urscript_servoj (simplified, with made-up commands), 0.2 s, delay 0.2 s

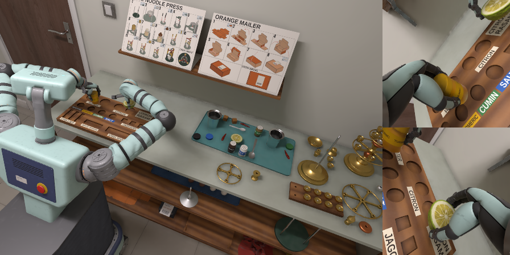R joints 109 56 -76 100 95 -72 65, 605 -49 137, 0 0 -100, 87 50 0, 52, tips 13 7 105, 18 72 105, 4 71 105. L joints 114 72 -85 117 93 -77 89, 570 150 137, 0 0 -100, -98 18 0, 32, tips 13 -16 104, 17 -61 105, 3 -61 106. Torso joints 121. Base. Camera -326 -670 1056, 69 18 -70, 34 -94 9
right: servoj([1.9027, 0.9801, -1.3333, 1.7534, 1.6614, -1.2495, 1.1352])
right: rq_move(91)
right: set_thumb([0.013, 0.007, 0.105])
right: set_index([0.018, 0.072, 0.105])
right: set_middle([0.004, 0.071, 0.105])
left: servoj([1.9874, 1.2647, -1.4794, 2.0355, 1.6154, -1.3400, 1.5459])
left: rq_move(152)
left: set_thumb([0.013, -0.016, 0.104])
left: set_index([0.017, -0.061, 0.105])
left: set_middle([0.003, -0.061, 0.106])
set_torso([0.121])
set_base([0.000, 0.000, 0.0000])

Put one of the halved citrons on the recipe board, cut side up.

right: servoj([1.9044, 0.9782, -1.3337, 1.7529, 1.6617, -1.2512, 1.1374])
right: rq_move(138)
right: set_thumb([0.014, 0.018, 0.105])
right: set_index([0.018, 0.064, 0.105])
right: set_middle([0.004, 0.066, 0.104])
left: servoj([1.9859, 1.2696, -1.4790, 2.0387, 1.6147, -1.3382, 1.5440])
left: rq_move(199)
left: set_thumb([0.014, -0.033, 0.101])
left: set_index([0.017, -0.050, 0.102])
left: set_middle([0.004, -0.055, 0.104])
